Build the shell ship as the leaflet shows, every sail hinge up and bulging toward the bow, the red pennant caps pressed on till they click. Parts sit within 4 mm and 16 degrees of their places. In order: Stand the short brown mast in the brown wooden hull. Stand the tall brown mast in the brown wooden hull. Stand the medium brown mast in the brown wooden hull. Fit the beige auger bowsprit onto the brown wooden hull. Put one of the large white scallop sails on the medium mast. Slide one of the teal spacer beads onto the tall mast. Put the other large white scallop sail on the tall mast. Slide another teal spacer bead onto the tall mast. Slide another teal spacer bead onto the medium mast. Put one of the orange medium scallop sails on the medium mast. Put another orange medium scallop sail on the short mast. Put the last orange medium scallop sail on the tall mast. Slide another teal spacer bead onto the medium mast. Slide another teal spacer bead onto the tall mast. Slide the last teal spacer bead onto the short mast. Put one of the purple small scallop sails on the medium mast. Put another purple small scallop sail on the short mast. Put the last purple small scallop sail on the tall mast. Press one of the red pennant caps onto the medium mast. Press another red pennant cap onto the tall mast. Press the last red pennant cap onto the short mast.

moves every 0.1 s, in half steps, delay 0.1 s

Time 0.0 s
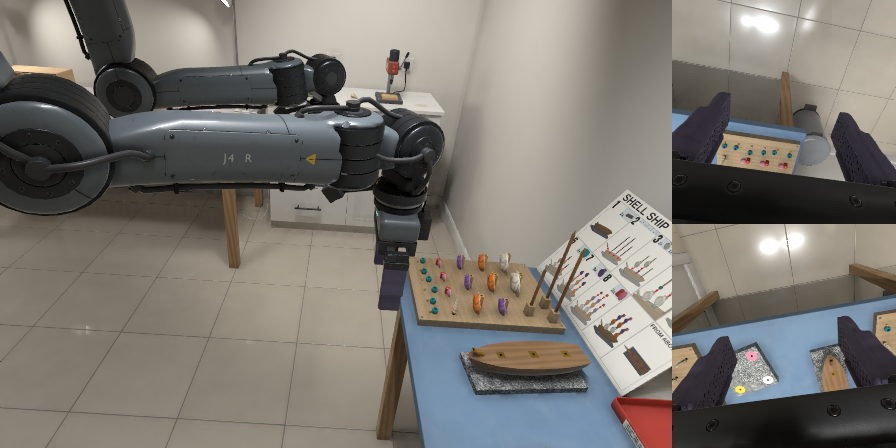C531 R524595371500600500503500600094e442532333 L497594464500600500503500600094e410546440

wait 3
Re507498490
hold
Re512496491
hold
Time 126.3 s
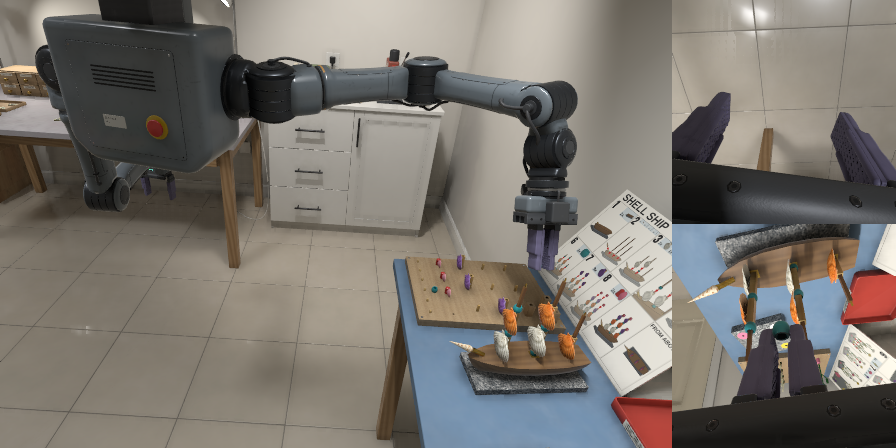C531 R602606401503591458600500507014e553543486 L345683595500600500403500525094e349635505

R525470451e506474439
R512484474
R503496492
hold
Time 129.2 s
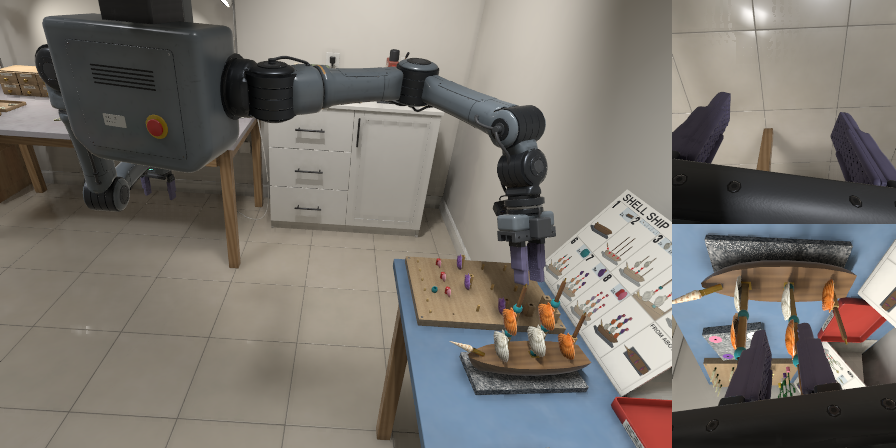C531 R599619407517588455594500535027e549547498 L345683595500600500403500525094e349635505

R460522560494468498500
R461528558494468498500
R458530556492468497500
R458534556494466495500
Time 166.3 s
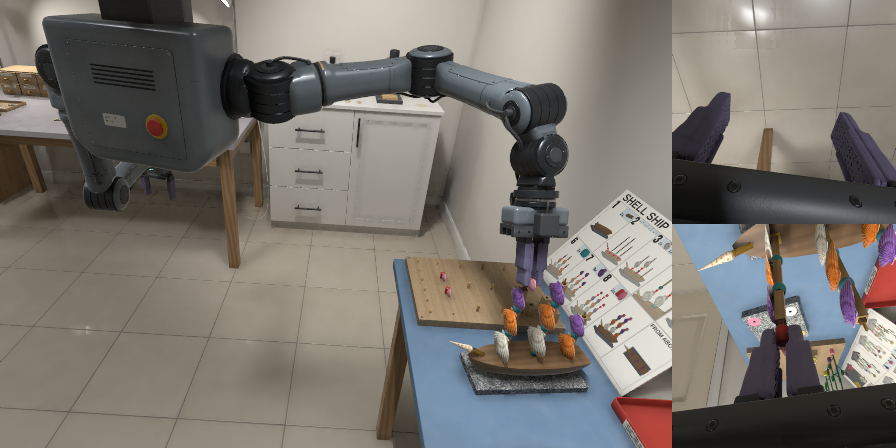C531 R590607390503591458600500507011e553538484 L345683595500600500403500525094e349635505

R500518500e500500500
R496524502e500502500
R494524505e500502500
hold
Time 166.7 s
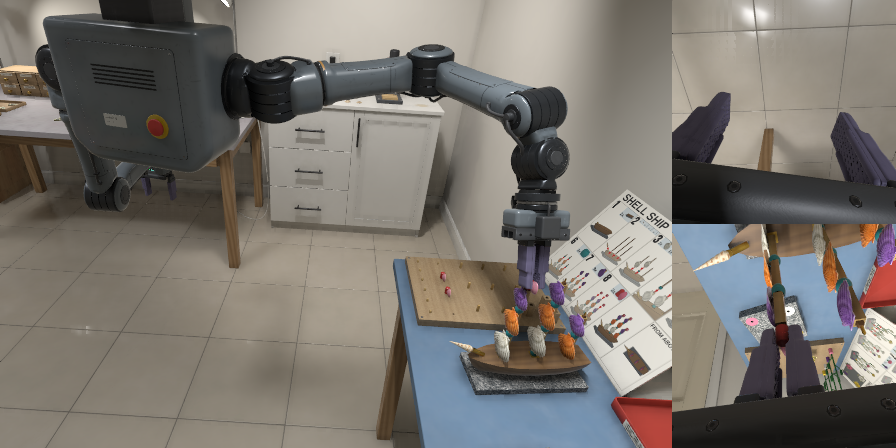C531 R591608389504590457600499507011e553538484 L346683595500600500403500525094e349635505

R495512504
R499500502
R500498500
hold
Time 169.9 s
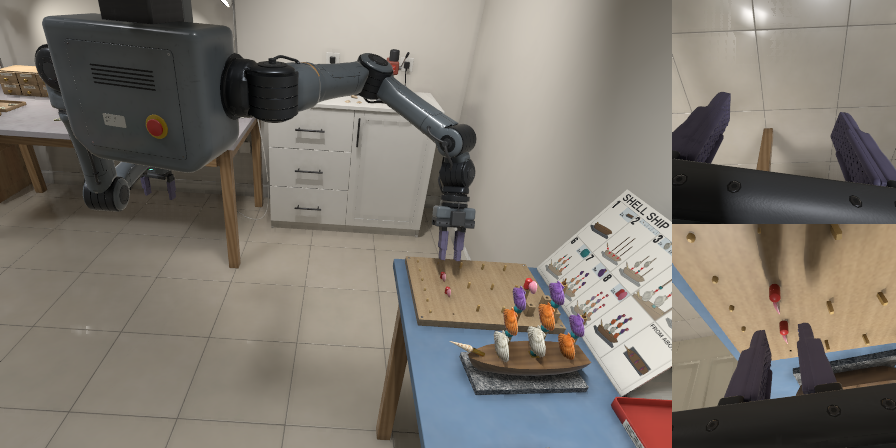C531 R580648462499591457600500497027e526552531 L345683595500600500403500525094e349635505

R500510503
hold
hold
hold
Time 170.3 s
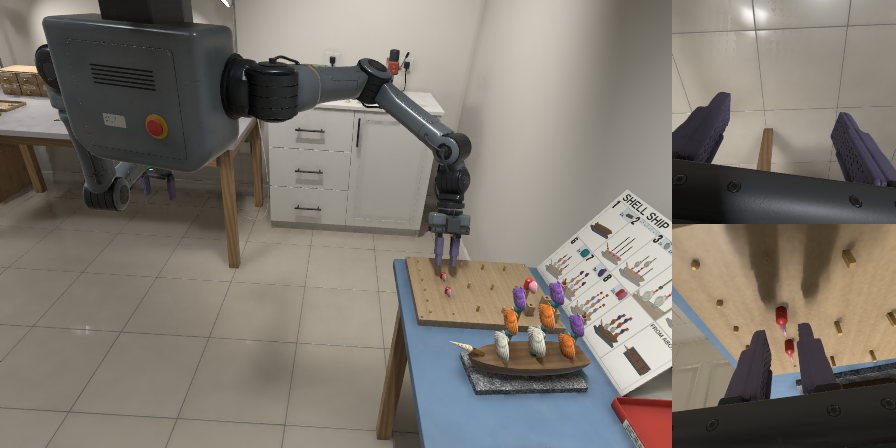C531 R580653464499591458600500498027e525555531 L345683595500600500403500525094e349635505

hold
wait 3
R499514494500502500500
R500528490
R500534487
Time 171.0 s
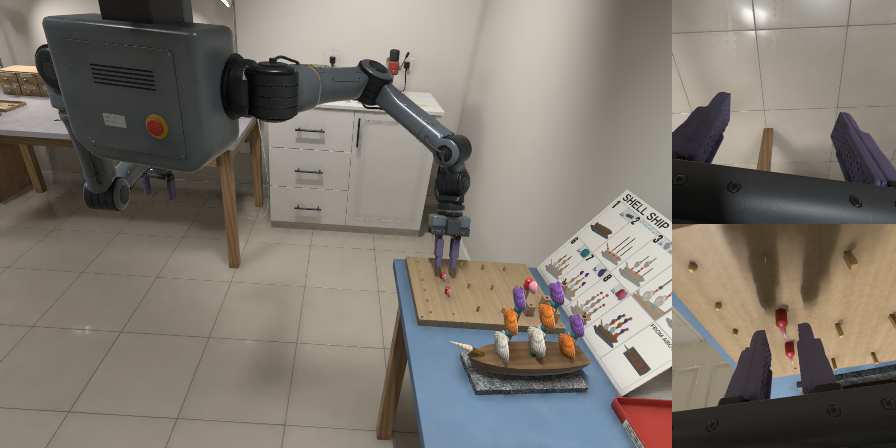C531 R580655463499591458600500497027e526555530 L345683595500600500403500525094e349635505

R499530492500500500473
R499520494
R500512497
hold
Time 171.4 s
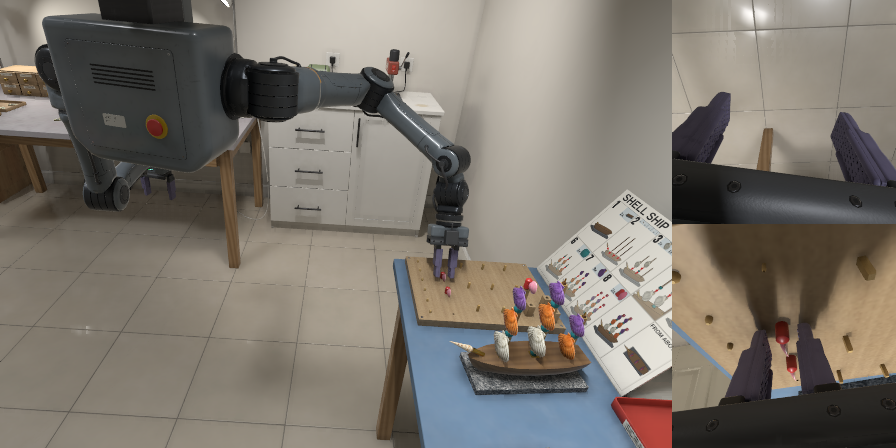C531 R580660461498591458600500497019e527560529 L345683595500600500403500525094e349635505

hold
hold
hold
R500484500
R502468497
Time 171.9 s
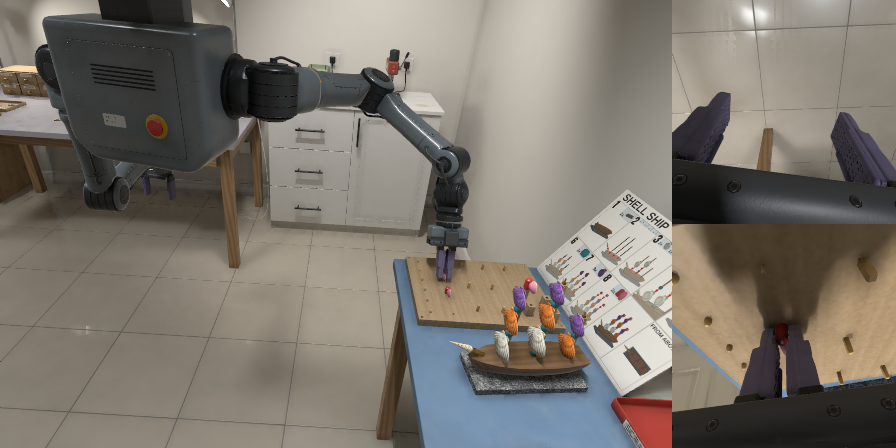C531 R580660461499591458600500497011e527560528 L345683595500600500403500525094e349635505

R509452474
R519442449e526468479
R525438431e537468468
R527438425e535480464
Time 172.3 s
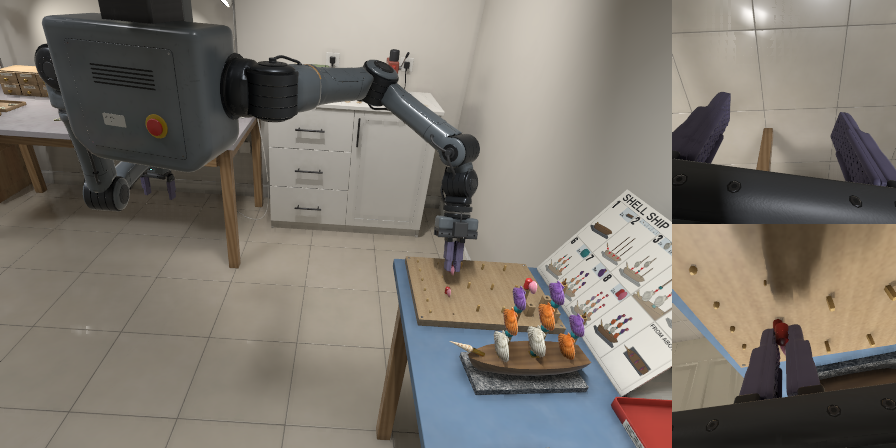C531 R582649453499591458600500497011e530555527 L345683595500600500403500525094e349635505

R527440425500498500500e536486462
R527440425500496500500e539480459
R527440425500496500500
R528442423500496500500
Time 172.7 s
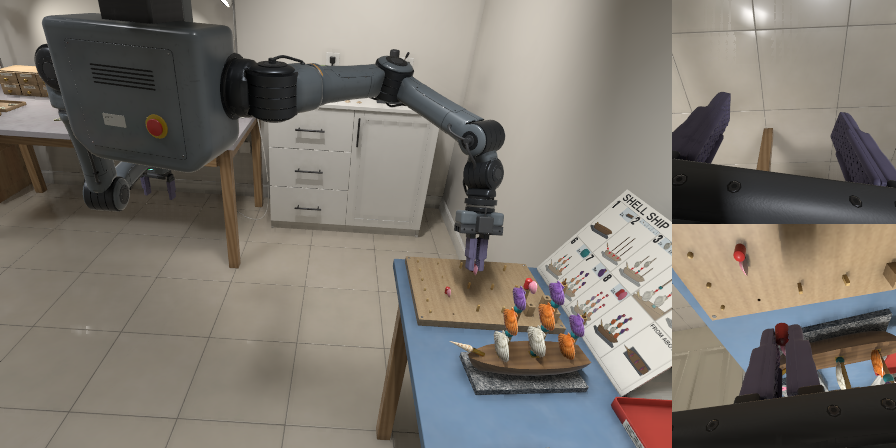C531 R588635436500591458600500499011e538550518 L345683595500600500403500525094e349635505

R528442423500496500500
R529440424500496500500
R531442426500496500500
R531440426500496500500
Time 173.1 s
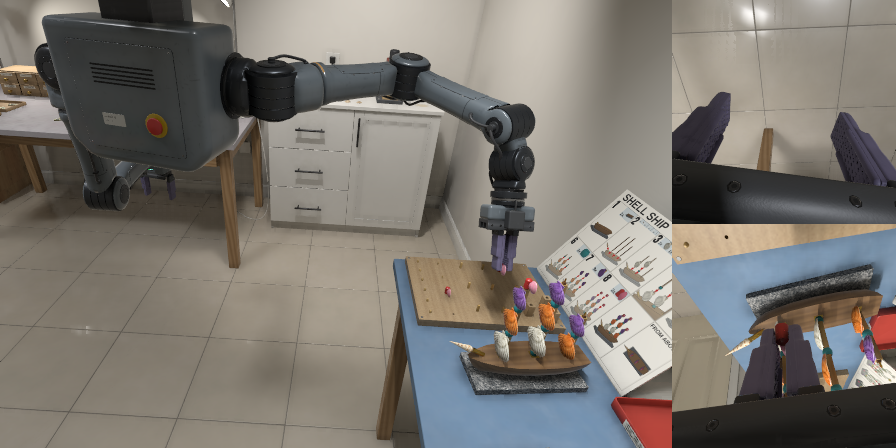C531 R595622419501591458600500502011e546546506 L345683595500600500403500525094e349634505

R531438426500496500500
R530438427498496499500
R533438430498496499500
R535440434500496500500
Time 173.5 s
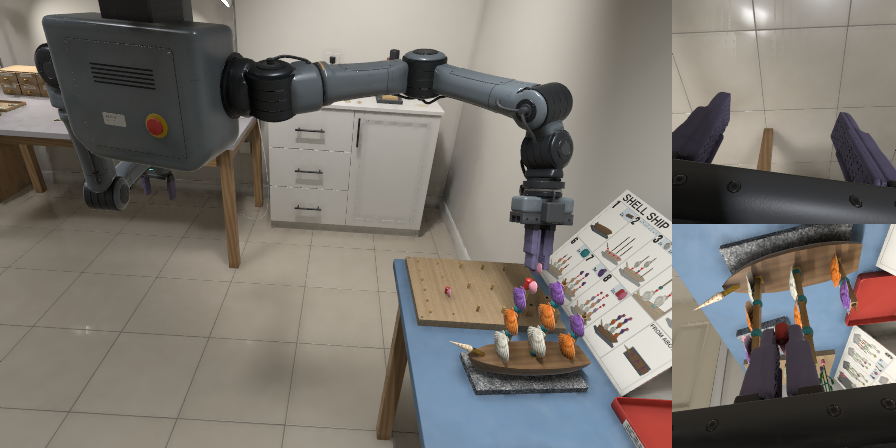C531 R601608403502590457600500505011e552541491 L345683595500600500403500525094e349634505

R529460439
R521480448501498498500
R512494471
hold
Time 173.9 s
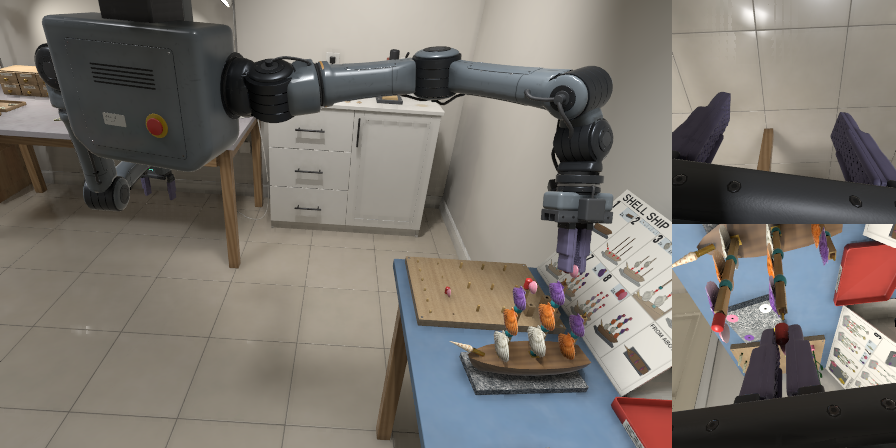C531 R607600390503591458600500506011e554538475 L345683595500600500403500525094e349634505

R502500501
hold
R500500500
R500508500
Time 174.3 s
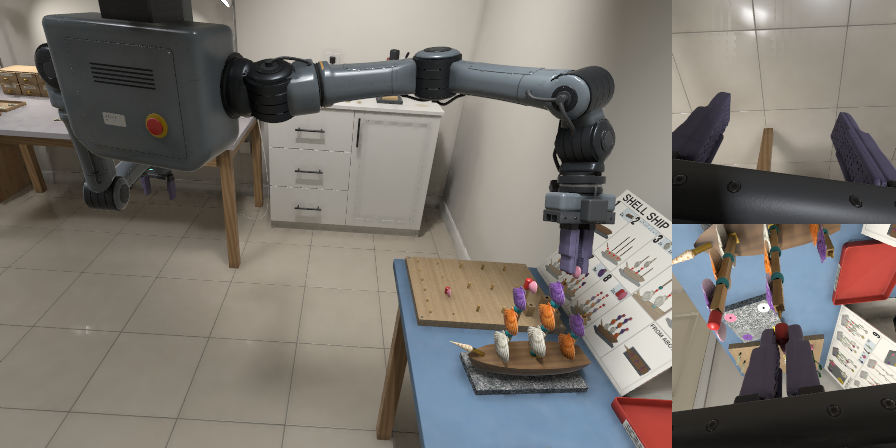C531 R607600390503591458600500507011e555538473 L345683595500600500403500525094e349634505

R499516502499498502500
R499518502
R500516500500500500500
hold
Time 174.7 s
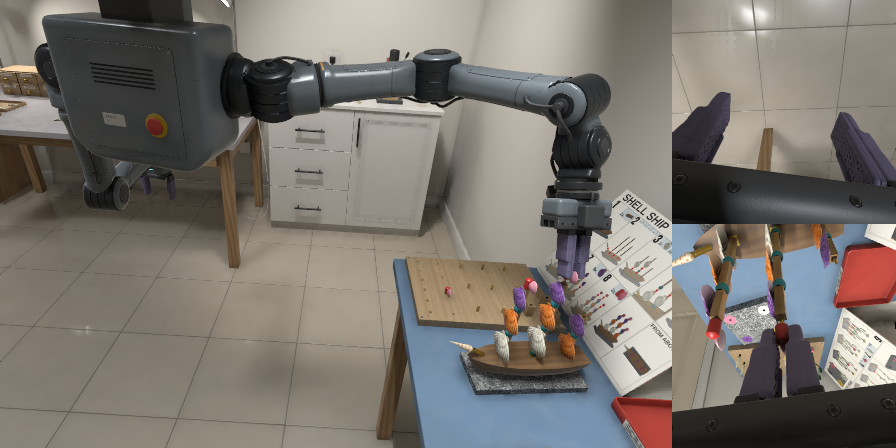C531 R607603390503591458600500507011e555539474 L345683595500600500403500525094e349634505

R500502500
hold
hold
hold
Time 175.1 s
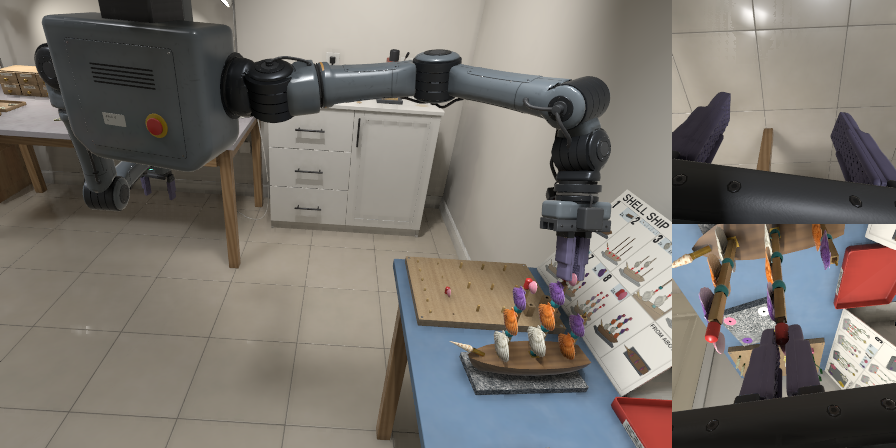C531 R607604390503591458600500507011e555539474 L345683595500600500403500525094e349634505

R501508498
R503516500
R499518502
R495524504
